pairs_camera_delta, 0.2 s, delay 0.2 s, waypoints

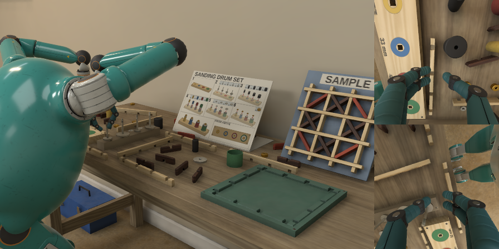R -317 5 1510, 0 96 27, -84 15 -52, 22, tips 0 -20 146, 12 19 146, -12 19 146. L -472 -73 1837, -1 96 28, 73 -18 66, 23, tips 0 20 145, 12 -19 146, -12 -19 146. Base. Camera 1320, 0 -96 -28

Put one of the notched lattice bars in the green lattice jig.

R: position x=-70 y=+19 z=+21 rotation rx=+0.4 ry=-11.4 rz=-3.3 grip=+1 thumb thumb_x=+0 thumb_y=-1 thumb_z=-1 index index_x=+0 index_y=+0 index_z=+1 middle middle_x=+0 middle_y=+0 middle_z=+1 | L: position x=+0 y=+0 z=+0 grip=+1 thumb thumb_x=+0 thumb_y=+0 thumb_z=+0 index index_x=+0 index_y=+0 index_z=+0 middle middle_x=+0 middle_y=+0 middle_z=+0 | base forward=+0 left=+0 turn_left=+0.0
